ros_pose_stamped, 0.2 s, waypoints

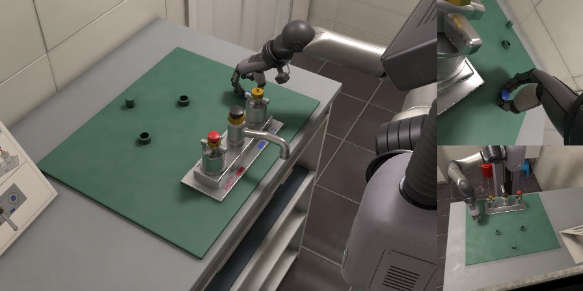R 435 -383 21, 0 0 -100, 100 0 0, 25, tips 12 20 105, 20 58 105, 5 57 105, -8 34 55. Camera 148 544 815, 26 -66 -71, -93 -37 1
pose: {position: {x: 0.4348, y: -0.3833, z: 0.0206}, orientation: {x: 0.708, y: 0.706, z: -0.002, w: 0.001}}
gripper: {position: 0.0248}
thumb: {thumb_x: 0.0124, thumb_y: 0.0204, thumb_z: 0.1046}
index: {index_x: 0.0195, index_y: 0.0584, index_z: 0.1052}
middle: {middle_x: 0.0055, middle_y: 0.0573, middle_z: 0.1055}
ring: {ring_x: -0.0082, ring_y: 0.0339, ring_z: 0.0553}

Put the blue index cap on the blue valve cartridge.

pose: {position: {x: 0.4348, y: -0.3833, z: 0.0207}, orientation: {x: 0.708, y: 0.706, z: -0.002, w: 0.001}}
gripper: {position: 0.0021}
thumb: {thumb_x: 0.0124, thumb_y: 0.0277, thumb_z: 0.1045}
index: {index_x: 0.0195, index_y: 0.0517, index_z: 0.1050}
middle: {middle_x: 0.0055, middle_y: 0.0508, middle_z: 0.1053}
ring: {ring_x: -0.0082, ring_y: 0.0339, ring_z: 0.0545}
